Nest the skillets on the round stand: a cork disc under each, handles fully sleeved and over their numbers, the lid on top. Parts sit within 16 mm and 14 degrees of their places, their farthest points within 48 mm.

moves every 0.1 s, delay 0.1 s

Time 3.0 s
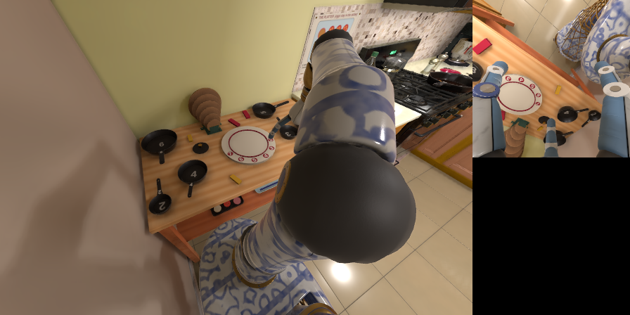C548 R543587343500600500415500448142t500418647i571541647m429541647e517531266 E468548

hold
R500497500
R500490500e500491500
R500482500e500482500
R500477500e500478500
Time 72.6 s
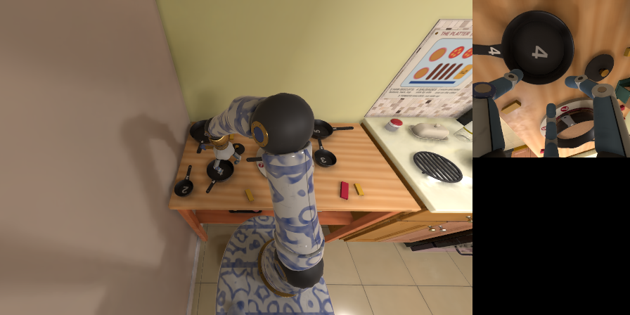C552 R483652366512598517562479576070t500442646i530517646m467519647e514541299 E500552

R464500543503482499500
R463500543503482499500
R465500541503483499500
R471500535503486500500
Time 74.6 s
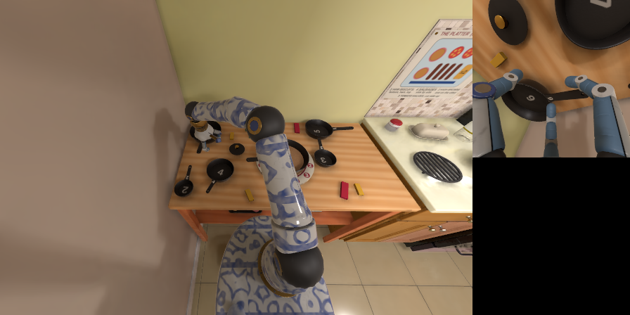C552 R459652394505596526412517456070t500442646i530517646m467519647e514565327 E500552

R501500500498454487500
R500500500498460489500
R499500501498467491500
R495502506499478494500
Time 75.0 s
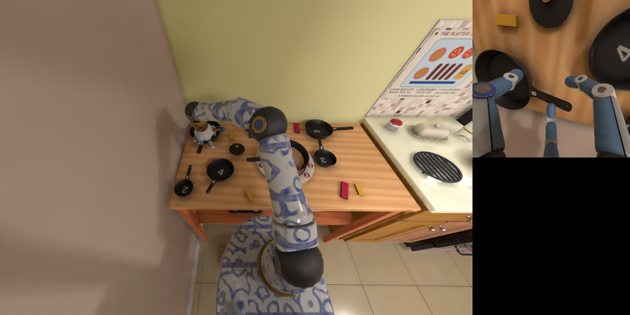C552 R459652395505596526460526412070t500442646i530517646m467519647e517567329 E500552

R488505514501487497500
R478510525502488499500
R473512532503487499500
R476511528503489498500
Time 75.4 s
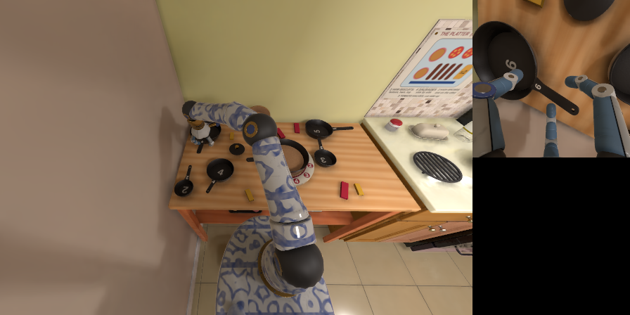C552 R452655403503596528484528405070t500442646i530517646m467519647e512574333 E500552

R482508520503491499500
R490504511502495500500
R497501505
hold
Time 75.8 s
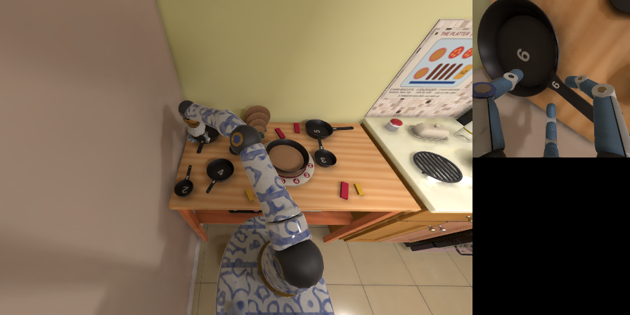C552 R445658410502595530494530405070t500442646i530517646m467519647e503586335 E500552

hold
hold
R498506501500499500500
R497513501500498500500
R498517500501498500500
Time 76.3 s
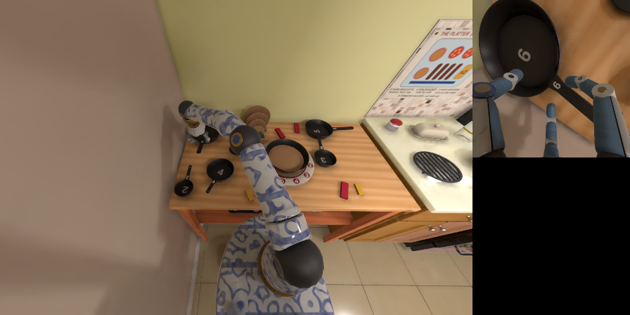C552 R445659410501595531495531405070t500442646i530517646m467519647e503587335 E500552

R499517500
R500516500
R500516500
R500514500
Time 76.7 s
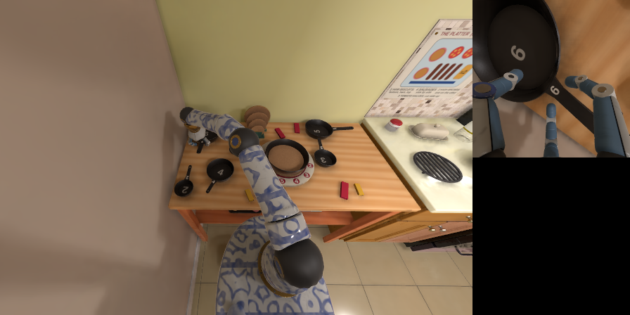C552 R444667410501595532497532405070t500442646i530517646m467519647e502590336 E500552

R500510500
R500505500
hold
hold
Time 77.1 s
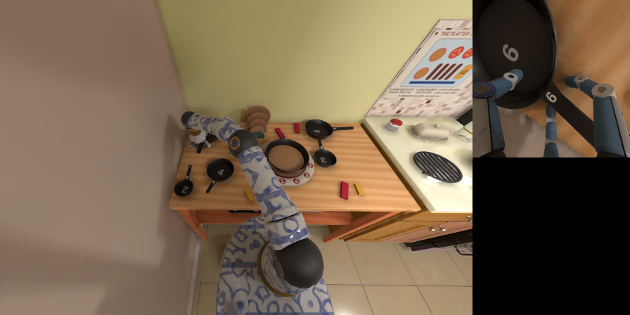C552 R444671410501595532497532405070t500442646i530517646m467519647e502592336 E500552

hold
Ri493496502m510495500
Ri486492496
Ri484491494m510494500
Ri484491493m507496500
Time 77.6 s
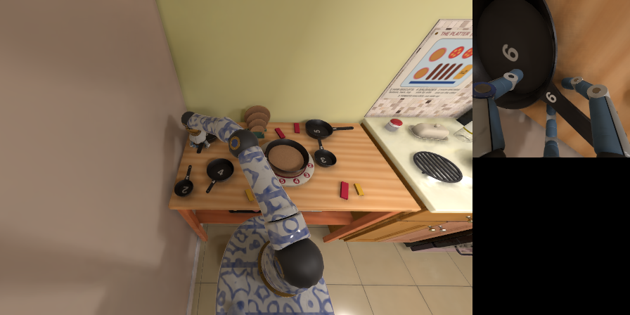C552 R444671410501595532497532405058t500442646i521512646m475515647e502592336 E500552

Ri485492492
Ri486492491
Ri487492490
Ri487493489
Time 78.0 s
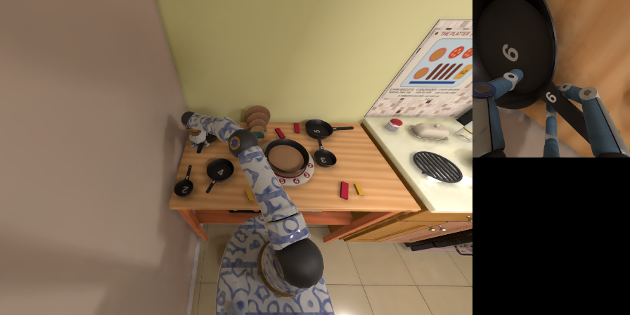C552 R444671410501595532497532405041t500442646i504502636m480512647e502592336 E500552

Ri488493488
Ri489493488
Ri490491487
Ri491490487
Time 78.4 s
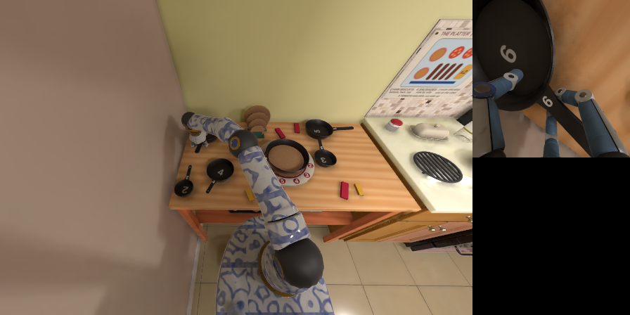C552 R444672410501595532497532405041t500442646i495499630m480512647e502592336 E500552

Ri492490487
Rt500506500i493491493m503498500
Rt500522501i498497501m512493496
Rt500511504i500500503m515491492
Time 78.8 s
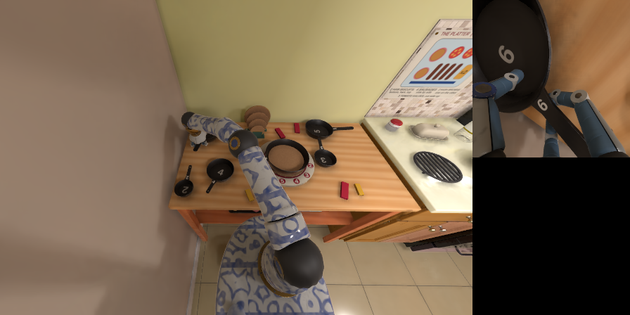C552 R444672410501595532497532405042t500445647i491494627m482511647e502593336 E500552

Rt500510504i494497490m515491491
Rt500511503i491494487m514492490
Rt500516501m514491490
Rt500518499m513491489
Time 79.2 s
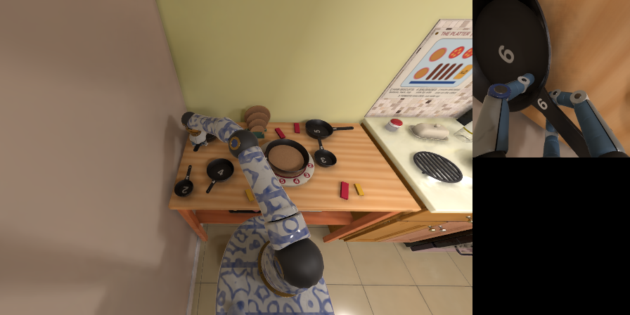C552 R444672410501595532497532405019t500463651i490494627m497503639e502593336 E500552

Rt500519498m512492489
Rt500519496m512492488
Rt500519495m512492488
Rt500517495
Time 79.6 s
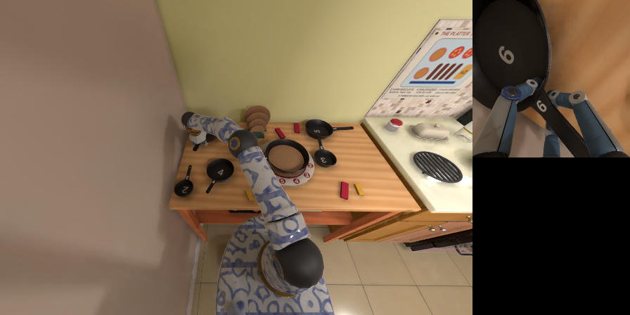C552 R444672411501595532497532405010t500475652i489493626m500502638e502593336 E500552

R500497498499500500500t500515495
Ri495496493
R501498499
hold
hold
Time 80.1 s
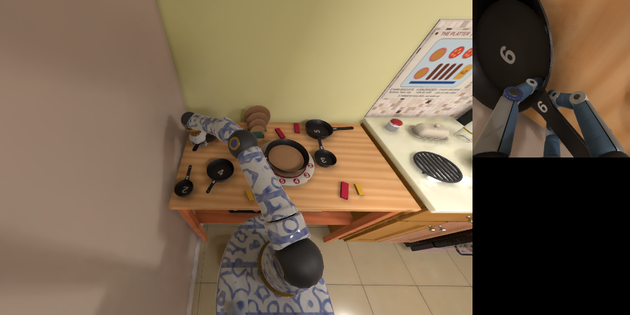C552 R444672411501595532497532405010t500477652i488494625m500503638e502592336 E500552

hold
R501496498
hold
hold
hold
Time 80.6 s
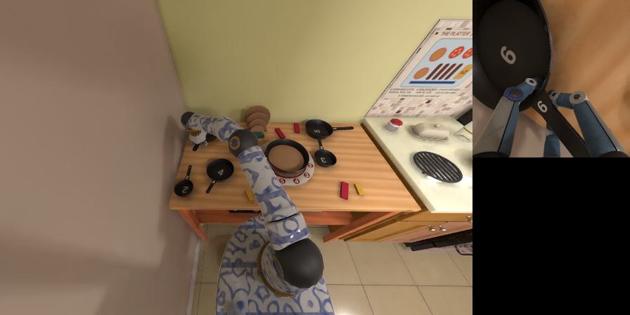C552 R444671410501595532497532405010t500477652i489494625m500503638e502592336 E500552

R501497499500499500500
R502496500501498498500e502499500
R504493501504496496500e503495500
R505492503506494494500
R506490504508492493500
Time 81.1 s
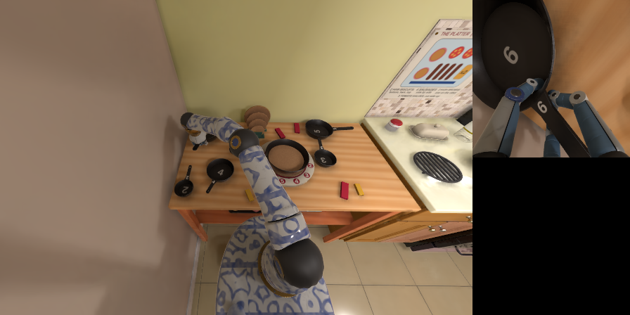C552 R445670411503593536502536407008t500479651i488494624m500502637e503591336 E500552

R505489504509490492500m512491488
R504488502509490492500
R501488501509491493500m511491488
R499489501510492494500
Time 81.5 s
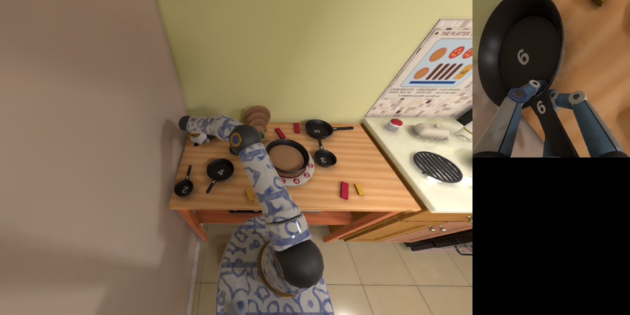C552 R448667413508587549520547414004t500485649i488492623m501500636e503585334 E500552

R499488500510492495500i495497493m511489487
R498484499508493496500t500505498i494495490
R499479499507495497500t500506498i494493488
R500476500
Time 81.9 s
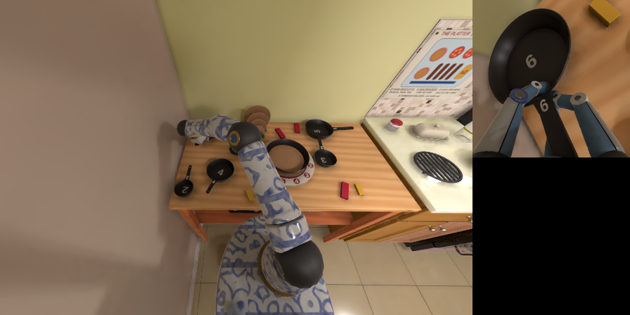C552 R447663414509581558533553422005t500489648i487498626m500507638e503580331 E500552

R500477499t500506498
R500480499t500508497
R500484499t500508497
hold
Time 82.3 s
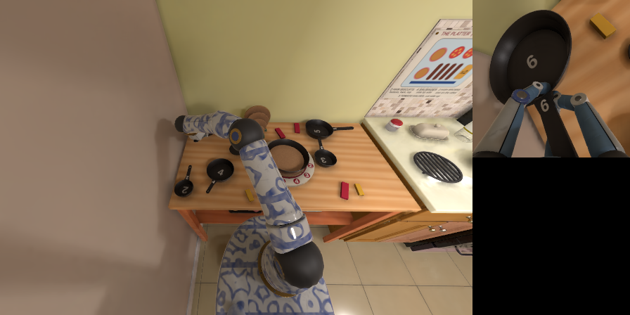C552 R447656414509580560536553423004t500491648i487498626m500507638e503576330 E500552

R500494499
hold
R500495499505500501500
R500495499506500501500
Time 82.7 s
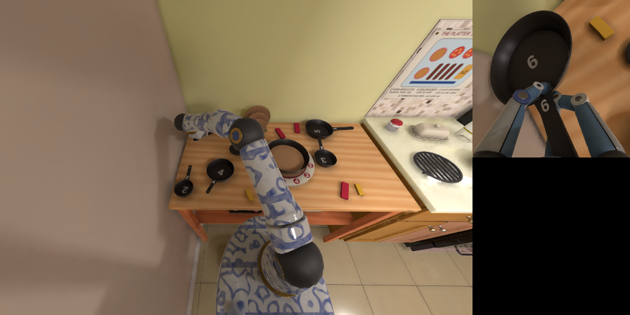C552 R447655414509580559535553423004t500491648i487499626m500508639e504576330 E500552

R500494499506500501500
R500494499506500500500
hold
R500495498505500501500
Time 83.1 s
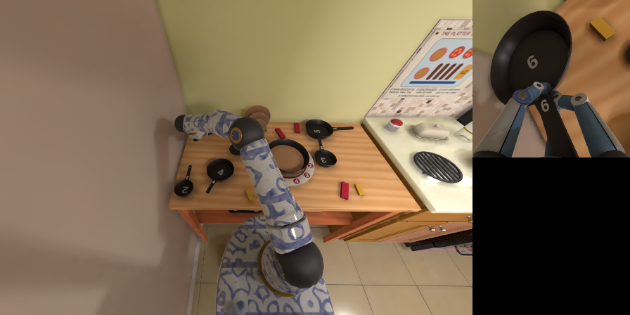C552 R447655414508578561535555425004t500492648i487499626m500508639e503575329 E500552

hold
R500494499
hold
R502494498
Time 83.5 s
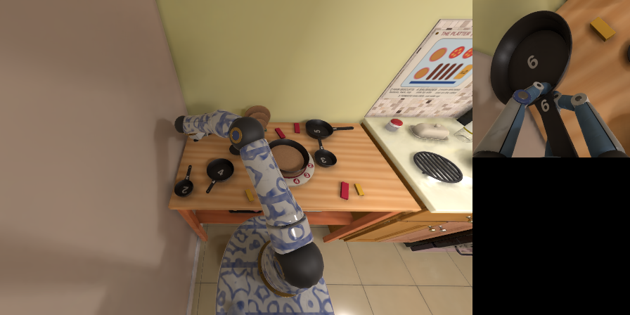C552 R447655414508578562535556425004t500492648i487499626m500508639e504575329 E500552

R505492496504501500500
R510489493505503500500
R514487490505504500500
R520483487504505501500
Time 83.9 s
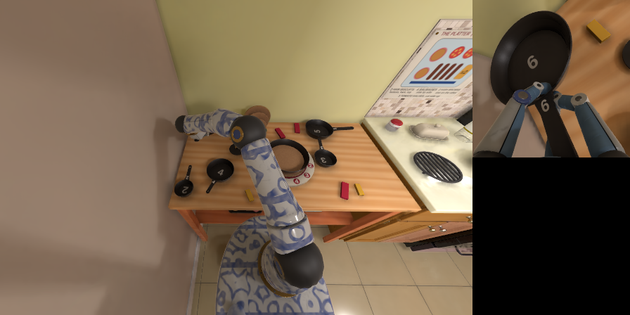C552 R450653412509578562534556425004t500492648i487499626m500508639e505572328 E500552

R526481485504506501500
R530480483504507500500e517478491
R532480482503508500500e518478489
R533482482503508500500e514477485
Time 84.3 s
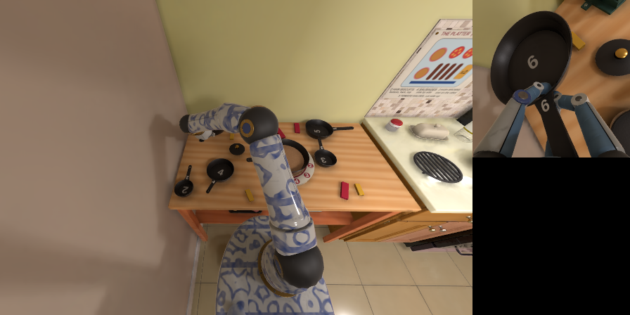C552 R460648407514577562527557422004t500492648i487499626m500508639e512563324 E500552

R534483481504508500500e512477483
R534486480504508500500e511478482
R535488481504508500500e510480482
R535491481503508499500e509482483
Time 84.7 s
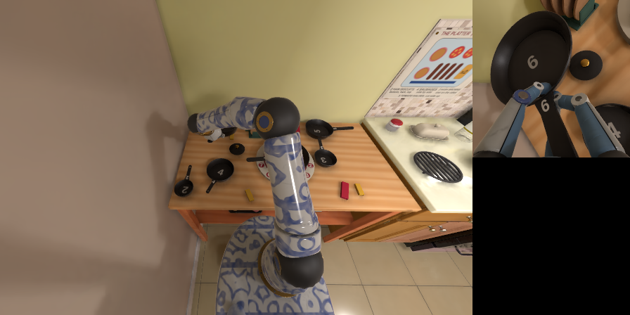C552 R475642399521578560518557420004t500492648i487499626m500508639e519554318 E500552

R535493481503508499500e508484483
R536494480503509499500e508485482
R536494481503509500500e507486482
R536495481504508499500e507487482
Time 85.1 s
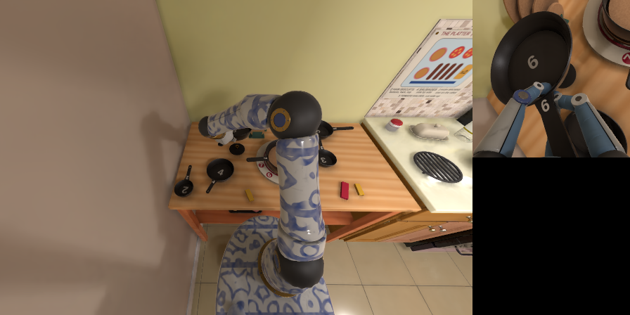C552 R490641391528578557508557418004t500492648i487499626m500508639e524547311 E500552

R536496481504508499500e506488483
R537496481503508499500e505489482
R536495482503508499500e505490483
R536495482503508499500e504492483
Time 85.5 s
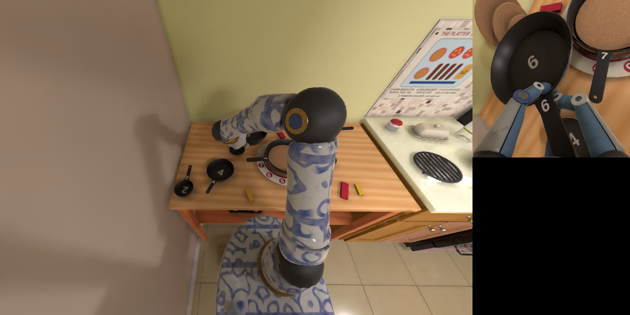C552 R506641384533578553498557418004t500492648i487499626m500508639e529541303 E500552

R536495482503508499500e504493483
R536496482503508498500e503493484
R536495482503508498500e502494484
R536495482503508498500e502494484
